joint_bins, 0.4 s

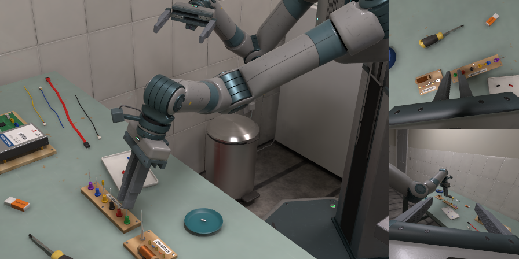R joints 20 22 -10 127 -101 60 -33, 555 -43 263, 38 92 -7, 92 -37 12, 128. L joints 56 -8 51 88 -37 -98 147, 716 497 80, 35 14 -93, 37 -93 0, 20. Torso joints 718. Camera 668 1454 828, -9 -85 -51, -99 10 1

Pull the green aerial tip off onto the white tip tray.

128 128 128 128 128 128 128 255 128 128 128 128 128 128 128 40 128
